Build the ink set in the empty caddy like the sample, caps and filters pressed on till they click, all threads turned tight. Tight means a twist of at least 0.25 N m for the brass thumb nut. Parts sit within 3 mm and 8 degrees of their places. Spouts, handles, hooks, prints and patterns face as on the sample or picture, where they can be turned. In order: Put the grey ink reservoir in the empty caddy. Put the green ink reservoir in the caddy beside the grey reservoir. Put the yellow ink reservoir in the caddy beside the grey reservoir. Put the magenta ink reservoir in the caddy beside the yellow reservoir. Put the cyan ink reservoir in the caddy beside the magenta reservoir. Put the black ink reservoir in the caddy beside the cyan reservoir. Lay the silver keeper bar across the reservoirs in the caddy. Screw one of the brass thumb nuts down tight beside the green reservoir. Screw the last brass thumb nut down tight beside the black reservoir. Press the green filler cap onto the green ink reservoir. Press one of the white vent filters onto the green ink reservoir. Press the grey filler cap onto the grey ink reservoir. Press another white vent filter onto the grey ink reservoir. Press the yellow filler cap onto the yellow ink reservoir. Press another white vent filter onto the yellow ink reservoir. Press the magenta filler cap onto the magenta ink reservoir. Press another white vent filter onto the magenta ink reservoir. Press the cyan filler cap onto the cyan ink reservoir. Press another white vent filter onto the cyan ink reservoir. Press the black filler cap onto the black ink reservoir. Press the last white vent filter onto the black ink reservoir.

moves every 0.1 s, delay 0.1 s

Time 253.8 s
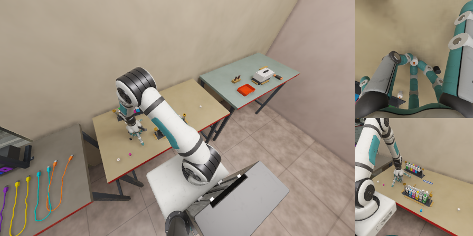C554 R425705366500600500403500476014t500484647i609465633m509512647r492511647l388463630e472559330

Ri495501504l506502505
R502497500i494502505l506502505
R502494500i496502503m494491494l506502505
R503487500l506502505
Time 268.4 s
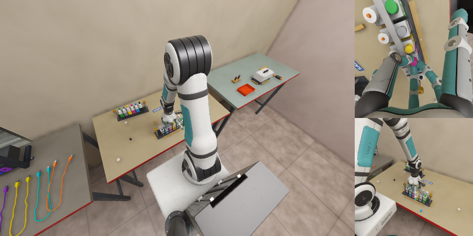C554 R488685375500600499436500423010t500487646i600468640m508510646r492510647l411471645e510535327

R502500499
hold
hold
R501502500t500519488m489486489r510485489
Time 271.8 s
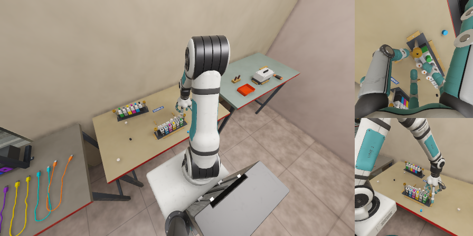C554 R519676404500600499417499444043t500471647i613463629m517524646r483524646l387463629e525539338

R542510536501511499500
R541511536501510499500
R541513536501510499500
R540516536501511500500
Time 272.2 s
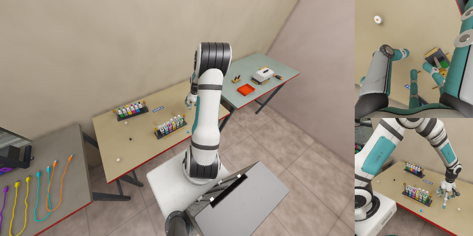C554 R535680419500600499410499456043t500471647i613463629m517524646r483524646l387463629e531546346

R539519535500510500500
R535522531501509499500
R528523525501508499500
R518519516501505500500
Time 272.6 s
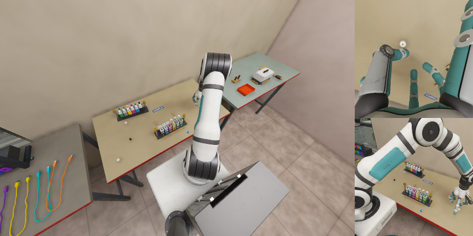C554 R551689434500600499405499470043t500471647i613463629m517524646r483524646l387463629e539560358

R510515508501502500500
R503509502501501499500
R501504499
R500501499
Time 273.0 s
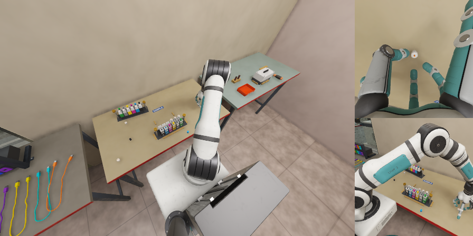C554 R556696439500600500403500475043t500471647i613463629m517524646r483524646l387463629e542568362

hold
hold
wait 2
R499499498
R498498498
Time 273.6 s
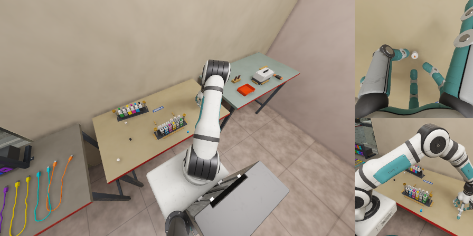C554 R557696439500600500403500475043t500471647i613463629m517524646r483524646l387463629e542568363

R498498498
hold
hold
hold
R500501498t500503500m498498500r502498500
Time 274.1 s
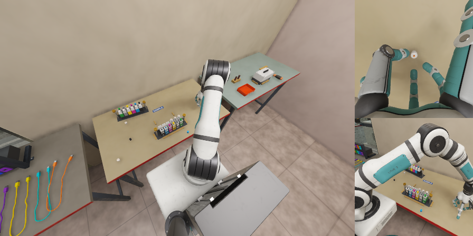C554 R556696439500600500403500475043t500471647i613463629m517524646r483524646l387463629e541567362

R500504498t500505500m497496500r503496500
R499508498t500505500
R499512499t500505500m497496500r503496500
R500514499t500505500m497496500r503496500
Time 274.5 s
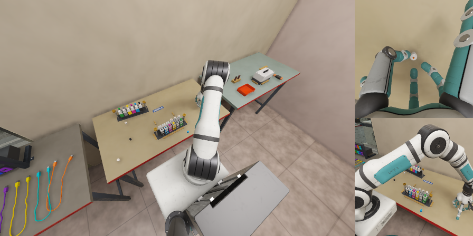C554 R556700439500600500403500475033t500476647i613463629m514520647r486520646l387463629e542570364

R500514499t500505500m497496500r503496500
R500510499t500505500m497496500r503496500
R500505499t500505500m497496500r503496500
Rt500505500m497496500r503496500
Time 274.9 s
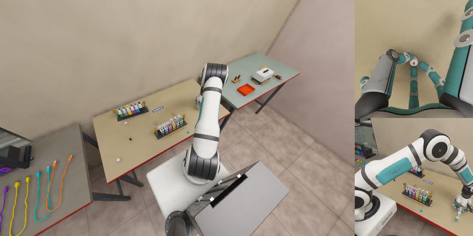C554 R556705439500600500403500475021t500483647i613463629m511515647r489516647l387463629e542573365

Rt500505500m497496500r503496500
R499499498t500505500m497495500r503496500
Rt500502499m499498499r501499499
Rt500507495i498501502m496494496r504494496l501500501
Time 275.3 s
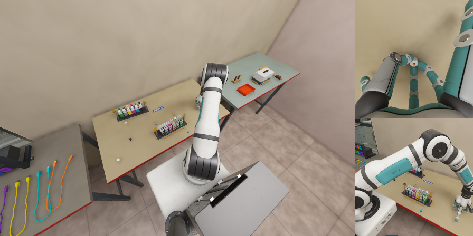C554 R556705439500600500403500475015t500486648i613463629m509513648r491513648l387463629e542573365

Rt500514491i494502505m492490492r507490492l504501504
R500499499t500517489m490487490r509487491l507502506
Ri494502505m491488491l507503506
R500498499i494502505l506502505
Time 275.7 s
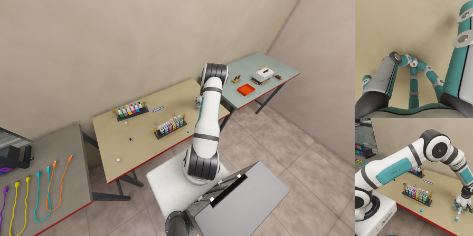C554 R556705439500600500403500475013t500487646i608465633m509512646r491512646l392465634e542573365

R500496499i494502505l506502505
R499491499i494502504l506502504
R498484498i494502504l505502504
R492476492i494502504
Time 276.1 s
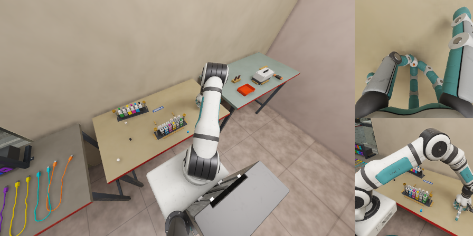C554 R556703439500600500403500475013t500487646i600467639m509512646r491512646l399467639e542572365

R481469484i493502504l504501502
R470468476i494502503l501500500
R463472471
R460477468i496502502l503501502
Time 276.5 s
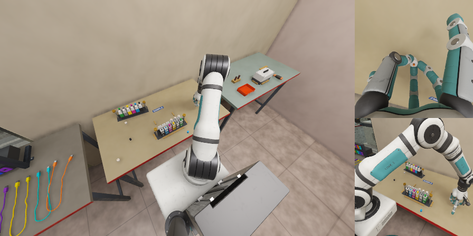C554 R544689430500600501403501475013t500487646i592470643m509512646r491512646l402468641e535556356

R459480467
R458482467
R458484467
R458486467
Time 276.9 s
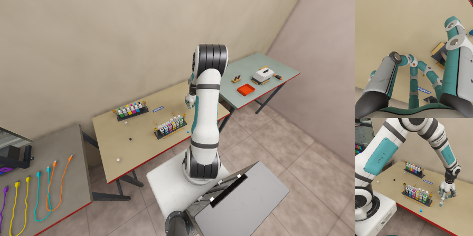C554 R529682417501600501403501475013t500487646i590471645m509512646r491512646l406469643e529547348

R457488466
R457490466
R457491466
R457493466
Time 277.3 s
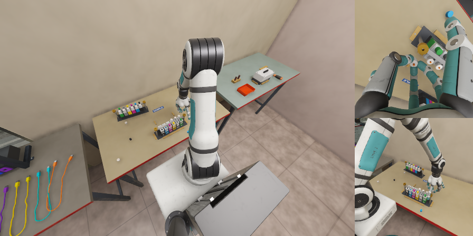C554 R510678403501600501403501475013t500487646i590471645m509512646r491512646l406469644e521539337

R457495466
R459497468
R463500470
R471502476
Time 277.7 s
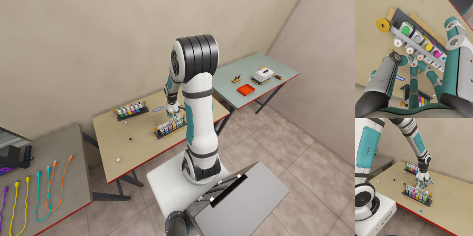C554 R490676387501600501403501475013t500487646i590471645m509512646r491512646l406469644e513534327

R481503484
R489502491
R495501495
R499500497
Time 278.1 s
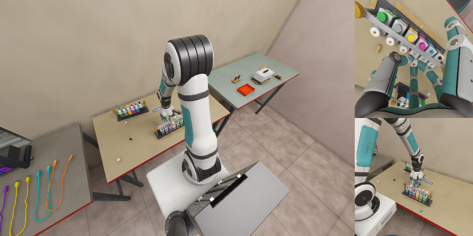C554 R484678382501600500403501475013t500487646i590471645m509512646r491512646l406469644e510534326

R501500499500500501500
hold
hold
R501499499
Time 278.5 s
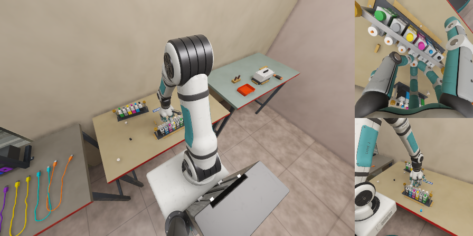C554 R484678382500600500403500475013t500487646i590471645m509512646r491512646l406469644e510534326

R501499499
hold
R502499500
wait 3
R502501499
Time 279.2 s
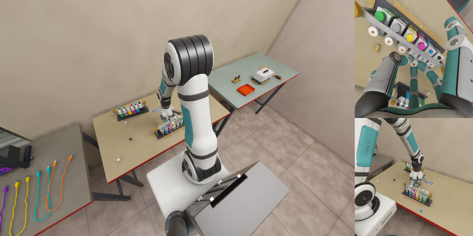C554 R484678382500600500403500475013t500487646i590471645m509512646r491512646l406469644e510534326

R501502499
R501504500
R501506500
R502509500
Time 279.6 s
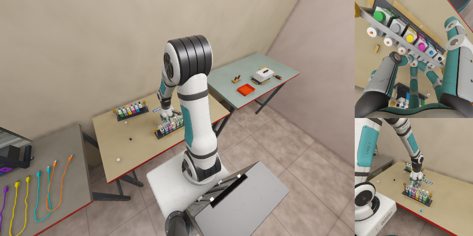C554 R484679382500600500403500475013t500487646i590471645m509512646r491512646l406469644e510535327

R502510499
R501509499
R501507499
R501504500
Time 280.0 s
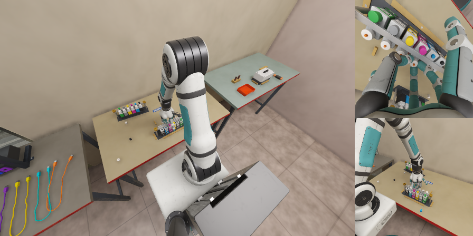C554 R484684382500600500403500475013t500487646i590471645m509512646r491512646l406469644e508537329

R501502500
R501501499
hold
hold
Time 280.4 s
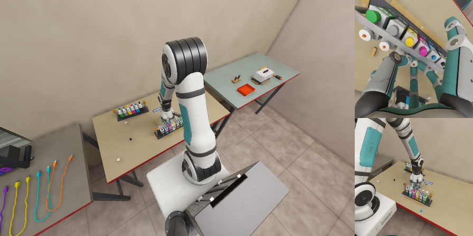C554 R484684382500600500403500475013t500487646i590471645m509512646r491512646l406469644e508537331

R501503499t500518488i499500500m489486489r510486490l499500499
R501506499t500520487m488484488r511485489
R501508499t500521486m488484487r512484488
R501511499l502500501
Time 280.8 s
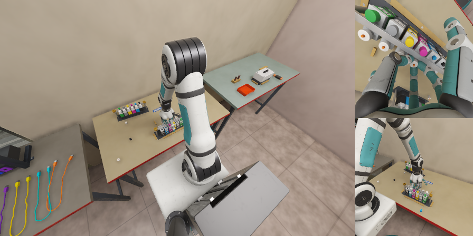C554 R484685383500600501403500475012t500487646i589471645m508512646r491512646l405469643e508538332

R501514499m489484488l503501501
R502515499
R502516499
R501517499l503501501
